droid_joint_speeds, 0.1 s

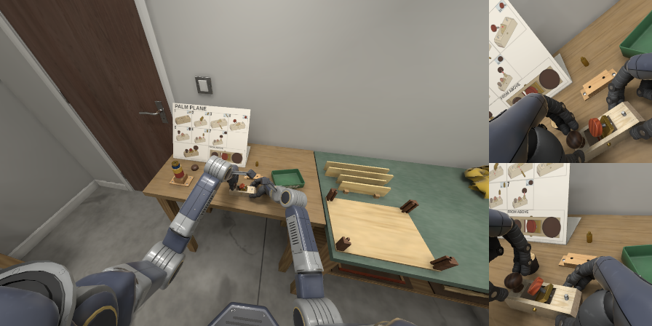R joints -31 21 23 81 21 -54 20, 570 22 23, 6 67 -74, 100 -8 1, 32, tips 15 23 124, 25 70 125, 6 70 125, -10 43 56, -22 42 51. L joints 10 33 -32 88 5 -82 22, 572 106 61, 0 -1 -100, -100 4 0, 28, tips 15 -25 124, 24 -68 125, 6 -69 125, -10 -40 63, -22 -40 57. Torso joints 619. Base. Head 6 43. Camera 115 9 626, 73 8 -68, 11 -99 0

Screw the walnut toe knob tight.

[0.00, 0.00, 0.00, 0.00, 0.00, 0.00, 0.00, 0.82, 0.000, 0.000, 0.000, 0.000, 0.000, 0.000, 0.000, 0.000, 0.000, 0.000, 0.000, 0.000, 0.000, 0.000, 0.000, -0.72, 0.28, 0.16, -0.50, -1.08, -0.85, 2.11, 0.71, 0.000, 0.000, 0.000, 0.000, 0.000, 0.000, 0.000, 0.000, 0.000, 0.000, 0.000, 0.012, 0.000, 0.000, 0.000, 0.000, 0.000, 0.000, 0.00, 0.00, 0.00]
